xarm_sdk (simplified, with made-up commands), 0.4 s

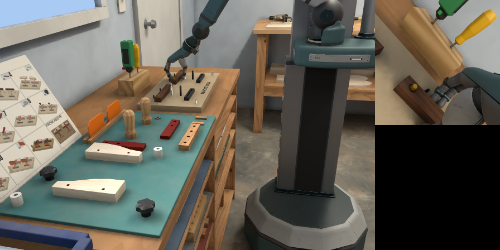R -2 -611 841, -11 -1 -99, 3 -100 1, 38, tips 15 20 124, 24 73 125, 6 73 125. Base. Camera 1553 -176 1284, -89 -23 -39, -23 97 -3
arm.set_servo_cartesian([-2.0, -611.0, 841.2, 179.4, 6.3, 1.5])
arm.set_gripper_position(335)
arm.move_thumb(14.6, 20.0, 124.2)
arm.move_index(23.9, 72.6, 125.4)
arm.move_middle(6.4, 73.1, 124.9)
base.move(0.0, 0.0, 0.0)

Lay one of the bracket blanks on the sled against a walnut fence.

arm.set_servo_cartesian([-2.0, -610.8, 858.2, 179.4, 6.3, 1.5])
arm.set_gripper_position(333)
arm.move_thumb(14.7, 20.2, 124.2)
arm.move_index(23.9, 72.4, 125.4)
arm.move_middle(5.9, 74.0, 124.9)
base.move(-0.2, 0.0, 0.0)
